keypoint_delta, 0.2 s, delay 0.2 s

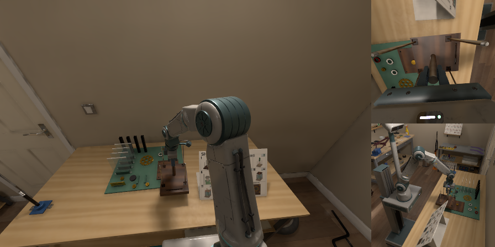R -72 584 475, -1 100 0, 9 0 -100, 22. Base. Camera 811, 0 55 83, 100 0 0

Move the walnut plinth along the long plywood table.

R513510417503500475499499517 B500500500
